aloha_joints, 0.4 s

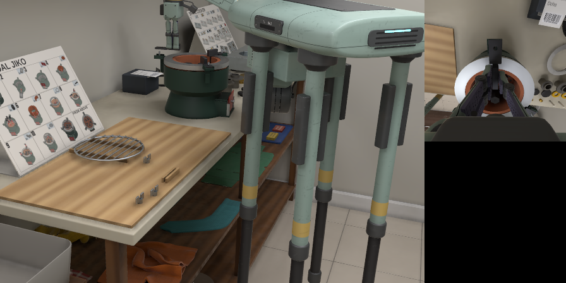R joints 32 114 -66 83 114 -115 11, 698 120 243, 0 0 -100, 76 -64 0, 11. Torso joints 602. Base. Camera -1119 942 606, 82 -45 -35, -47 -88 3
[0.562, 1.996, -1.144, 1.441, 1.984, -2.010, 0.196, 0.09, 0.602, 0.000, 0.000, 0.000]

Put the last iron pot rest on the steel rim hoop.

[0.564, 1.991, -1.146, 1.449, 1.980, -2.006, 0.200, 0.00, 0.602, 0.000, 0.000, 0.000]
